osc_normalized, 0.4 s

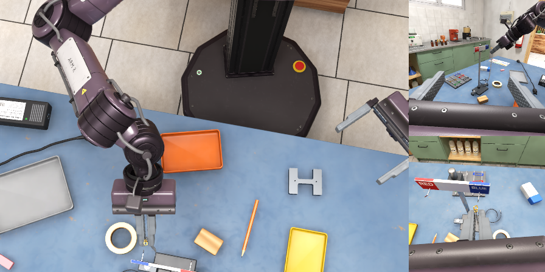R 593 -325 291, 70 -5 -71, -7 -100 1, 6. L 469 83 352, 50 -86 -7, -87 -49 -7, 110. Camera 688 -228 1328, -27 2 -96, 7 100 0

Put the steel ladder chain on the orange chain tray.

[-0.312, 0.088, 0.051, -0.014, 0.047, 0.288, 0.99, 0.000, 0.000, 0.000, 0.000, 0.000, 0.000, -1.00]
